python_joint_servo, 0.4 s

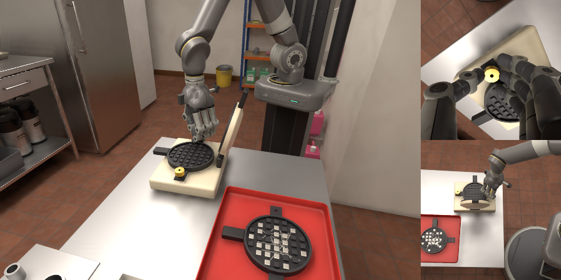R joints 43 26 33 114 -30 52 -90, 529 -109 86, 1 5 -100, 24 97 5, 23, tips 0 -22 175, 30 18 177, 0 24 179, -30 19 177. Torso joints 674. Base. Camera 1097 368 497, -69 -51 -51, -60 80 0
arm.servo_j([0.742, 0.451, 0.576, 1.998, -0.516, 0.908, -1.577])
arm.gripper.move(0.023)
arm.move_thumb(0.000, -0.022, 0.175)
arm.move_index(0.030, 0.018, 0.177)
arm.move_middle(0.000, 0.024, 0.179)
arm.move_ring(-0.030, 0.019, 0.177)
torso.move(0.674)
base.move(0.000, 0.000, 0.000)

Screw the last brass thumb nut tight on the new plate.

arm.servo_j([0.586, 0.392, 0.393, 2.037, -0.390, 0.830, -0.827])
arm.gripper.move(0.007)
arm.move_thumb(0.000, -0.015, 0.173)
arm.move_index(0.030, 0.017, 0.177)
arm.move_middle(0.000, 0.016, 0.177)
arm.move_ring(-0.030, 0.018, 0.177)
